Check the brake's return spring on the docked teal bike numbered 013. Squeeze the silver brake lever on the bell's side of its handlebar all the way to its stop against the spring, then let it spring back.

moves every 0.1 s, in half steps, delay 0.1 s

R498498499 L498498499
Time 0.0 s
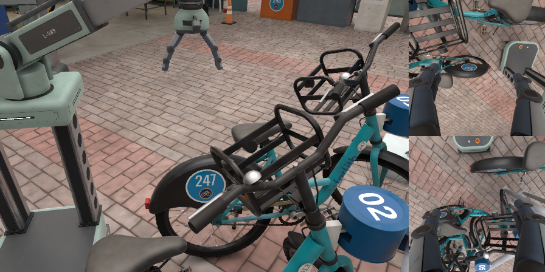C533 R344568329500600500599500515126t500425646i512574647m488574647e333516349 L492570455500600500401500485126t500575645i512426647m488426647e469519459

L498502490500504497500
L495510475498510493500
L491524451499518486500
L486538426497528479500
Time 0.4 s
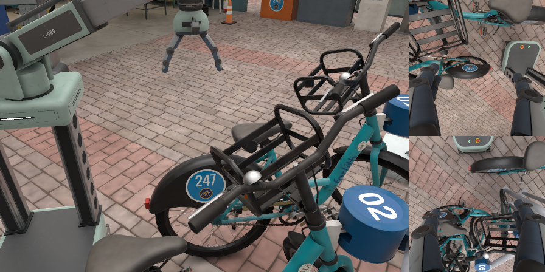C533 R344568329500600500599500515126t500425646i512574647m488574647e333516349 L492571453502600499401502488126t500575645i512426647m488426647e468519458

R497500500 L483548405497536472500
L481552395497540469500
L480552390497542469500
L480554390497542469500
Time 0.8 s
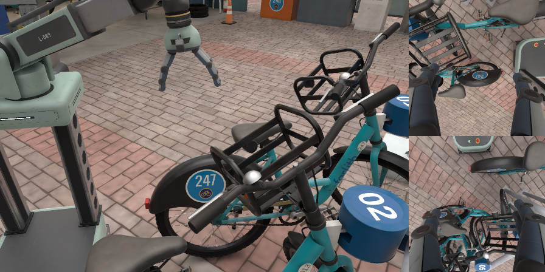C533 R344568329500600500599500515126t500425646i512574647m488574647e333516349 L490579438516599497401516506126t500575645i512426647m488426647e459526449

L480554390494542469500
L479554388494542469500
L480554390494542469500
L480554390496542468500
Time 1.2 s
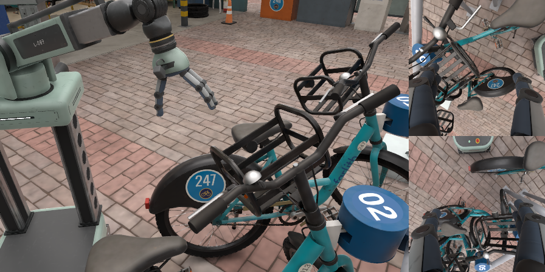C533 R343568329500600500599500515126t500425646i512574647m488574647e333516349 L488588421530595490410532528126t500575645i512426647m488426647e449536438

L482556394496542468500
L483556395496544468500
L485558396494544469500
L486558398494542469500
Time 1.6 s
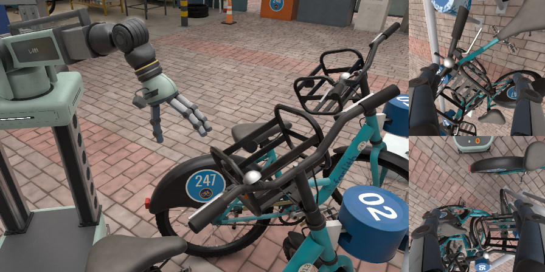C533 R343568329500600500599500515126t500425646i512574647m488574647e333516349 L486596405541589481423545545126t500575645i512426647m488426647e439547430

L491558401494542469500
L494558404497542469500
L497552417497538472500
L498540436497530479500
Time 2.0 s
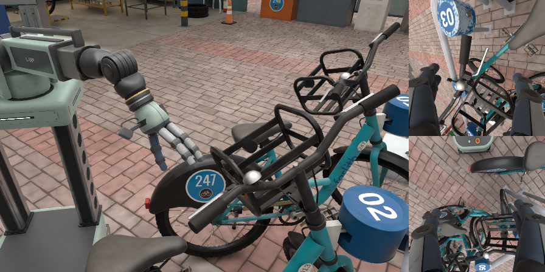C533 R343568329500600500599500515126t500425646i512574647m488574647e333516349 L485606387550580467447559561126t500575645i512426647m488426647e434558423

L498526459496518486500
L498512480498510493500
hold
hold
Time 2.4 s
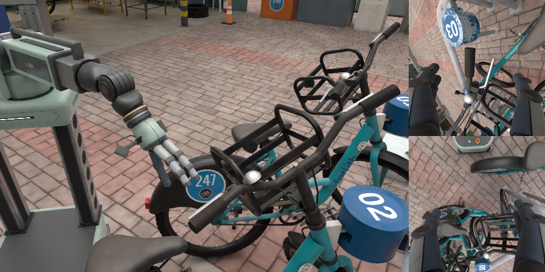C533 R343568329500600500599500515126t500425646i512574647m488574647e333516349 L485611381553575460458563565126t500575645i512426647m488426647e433565420

L498498499
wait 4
L497496500
hold
hold
hold
L507514495503500500500t500495500i500505500m500505500
L516530490
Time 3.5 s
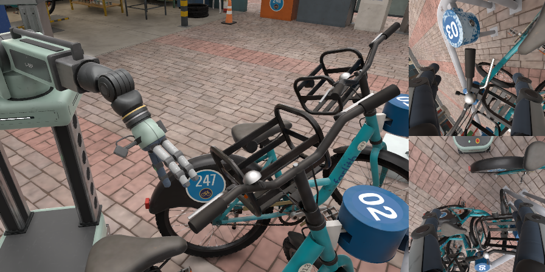C533 R343568329500600500599500515126t500425646i512574647m488574647e333516349 L485611380552575460458563565126t500575645i512426647m488426647e433565420

L528554482504498501500t500495500i500505500m500505500
L536568475504498501500t500496500i500504500m500504500
L541574472504498501500t500496500i500505500m500505500
L543570471
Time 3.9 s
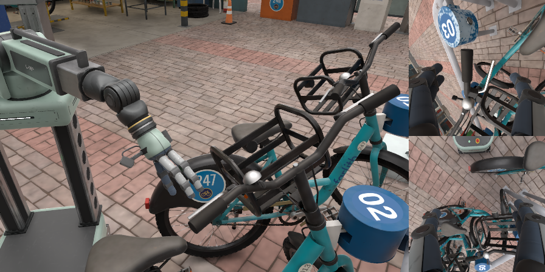C533 R343568329500600500599500515126t500425646i512574647m488574647e333516349 L488618378552576462458562566120t500569646i512432647m488432647e436570417

L537560474503500500500t500497500i500504500m500504500
L529546480i500504500m500504500
L520532485t500497500i500504500m500504500
L513520490t500497500i500504500m500504500
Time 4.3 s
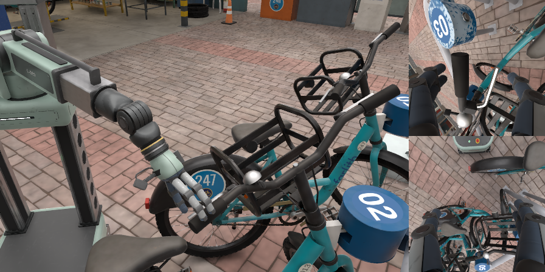C533 R343568329500600500599500515126t500425646i512574647m488574647e333516349 L494627374552577463457561567111t500565646i512437647m488437647e443578412

L508512494t500497500i500504500m500504500
L504506495t500497500i500504500m500504500
Lt500502500i500504500m500504500
L501500498i500504500m500504500
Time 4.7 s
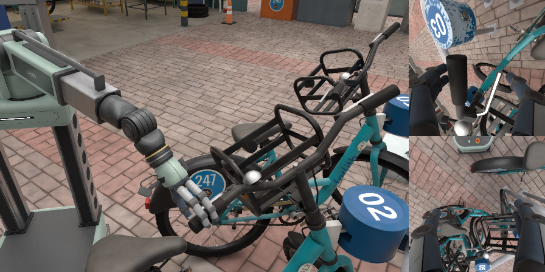C533 R343568329500600500599500515126t500425646i512574647m488574647e333516349 L497631373552577464458561567102t500561646i512442647m488442647e445581410

Li500504500m500504500
Li500504500m500504500
Li500505500m500505500
Lt500494500i500502500m500502500
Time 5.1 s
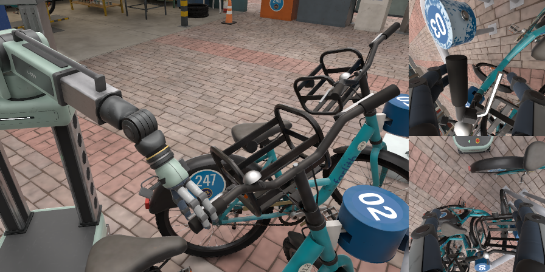C533 R343568329500600500599500515126t500425646i512574647m488574647e333516349 L497631372552577463458561567101t500564646i512446647m488446647e445581410

Lt500482501i500510501m500510501
L497498500t500469500i500520500m500520500
Lt500464496i500528498m500528498
L497498500i500527498m500527498
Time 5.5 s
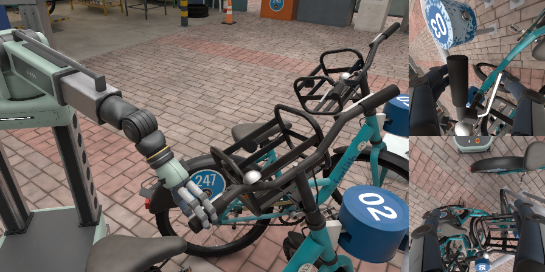C533 R343568328500600500599500515126t500425646i512574647m488574647e333516349 L497631372553577463458561567079t500546647i512450647m488450647e445581410

L497498500t500477494i500532495m500532495
L499494502t500482495i500532494m500532494
L500490500t500476492i500538490m500539490
L500488500m500536491
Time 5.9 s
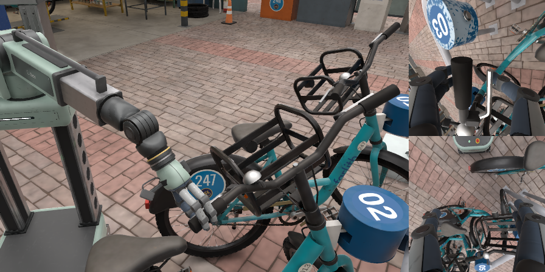C533 R344568328500600500599500515126t500425646i512574647m488574647e333516349 L498631370553577463457561567053t500531644i512461646m488460646e446581409

L500488500i500532492
L500486500t500485495i500526493m500527492
L500484500
L501482498i500520494m500521493
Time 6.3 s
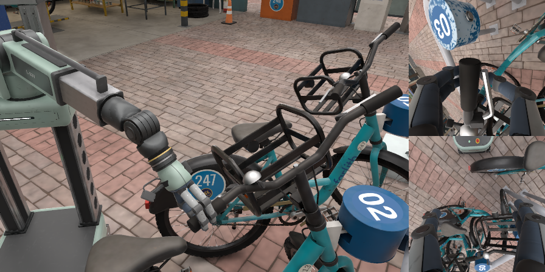C533 R344568328500600500599500515126t500425646i512574647m488574647e333516349 L499630368552577463457561567034t500524643i512473645m488473645e447580407

L503482500t500477491i500527491m500528490
L504480498t500475491m500527491
L503480500
L503480500t500473489i500522493m500524492
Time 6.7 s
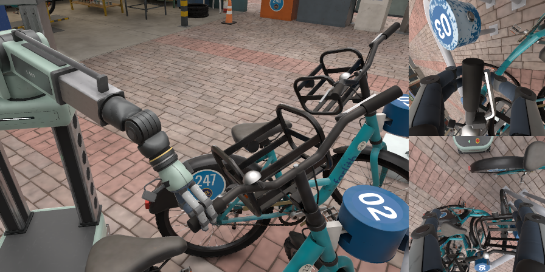C533 R344568328500600500599500515126t500425646i512574647m488574647e333516349 L500629368552577464457561567032t500527644i512478645m488477645e448579406

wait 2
L498486506t500485496i500510497m500511497
L494490513t500499500i500499500m500499500
L488496521t500502500i500498500m500498500
L481500529t500503499i500496499m500496499
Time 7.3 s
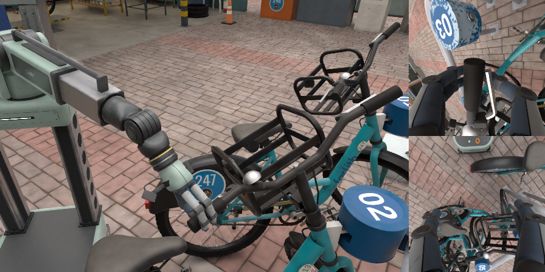C533 R344568328500600500599500515126t500425646i512574647m488574647e333516349 L499629368552577463457561567035t500529645i512478646m488477646e448579406

L473490532t500504499i500491499m500491499
L464472537t500516499i500479498m500479498
L450438544t500529498i500467497m500468497
R495496503 L439404548t500540495i500457494m500458494
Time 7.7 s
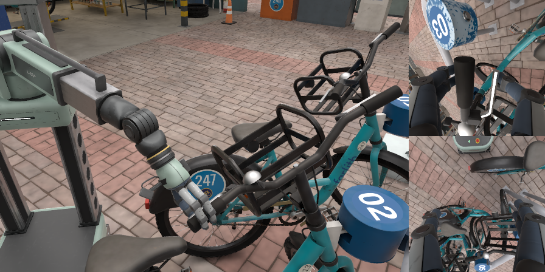C533 R344569328500600500599500515126t500425646i512574647m488574647e333516349 L497630371552577464457560567072t500546645i512457647m488457647e445579409

L440384544t500529496i500472498m500472498
L449378536t500509500i500489500m500489500
L461380528t500495503i500503503m500503503
L471394520i500505503m500505503
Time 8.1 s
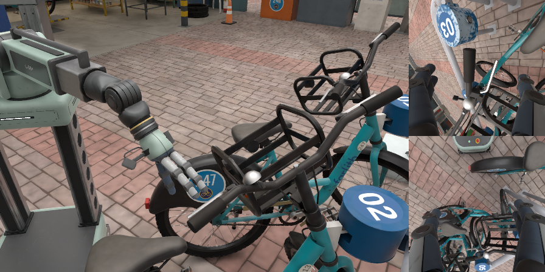C533 R343568329500600500599500515126t500425646i512574647m488574647e333516349 L488614378552577463458561567126t500582642i512421644m488421644e436567416

L483426512
hold
hold
hold
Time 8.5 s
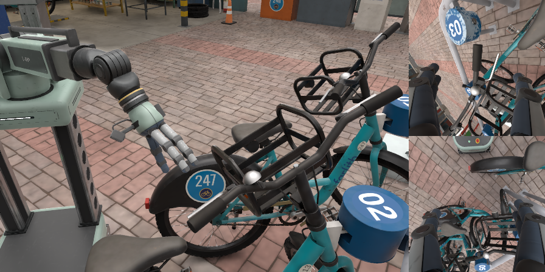C533 R344568329500600500599500515126t500425646i512574647m488574647e333516349 L484600381552577463458561567126t500576645i512425647m488426647e433556419

hold
hold
hold
hold
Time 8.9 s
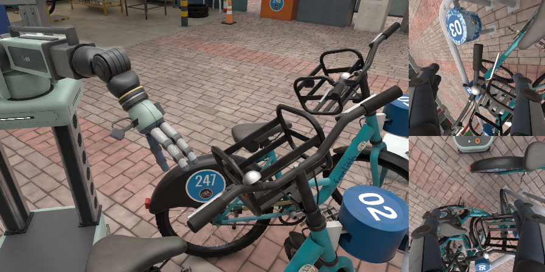C533 R344568328500600500599500515126t500425646i512574647m488574647e333516349 L484600381552577464458561567126t500576645i512426647m488426647e433556419

hold
hold
hold
hold
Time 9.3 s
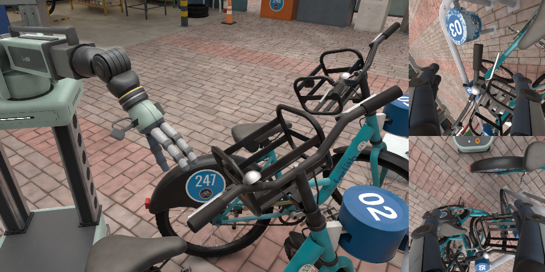C533 R344568328500600500599500515126t500425646i512574647m488574647e333516349 L484600381552577464458561567126t500575645i512426647m488426647e433556419

done
